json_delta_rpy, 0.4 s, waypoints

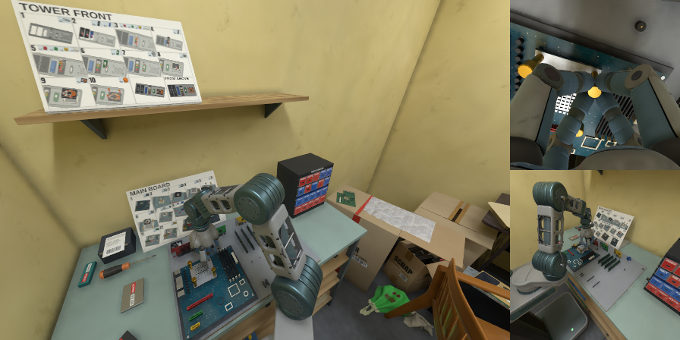R 518 62 83, 0 0 -100, -44 -90 0, 9, tips 0 -14 156, 14 0 157, 0 14 157, -15 0 157. Base. Camera 19 117 739, 76 -44 -48, -50 -87 0

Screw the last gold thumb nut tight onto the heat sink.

{"arm": {"position": {"x": 0.0, "y": 0.0, "z": 0.8}, "rotation": {"roll": -0.1, "pitch": 0.1, "yaw": -22.7}, "grip": 0.00, "thumb": {"thumb_x": 0.0, "thumb_y": 25.8, "thumb_z": -17.7}, "index": {"index_x": -38.8, "index_y": 0.0, "index_z": -30.9}, "middle": {"middle_x": -2.0, "middle_y": -38.0, "middle_z": -32.0}, "ring": {"ring_x": 38.7, "ring_y": 0.0, "ring_z": -30.8}}}
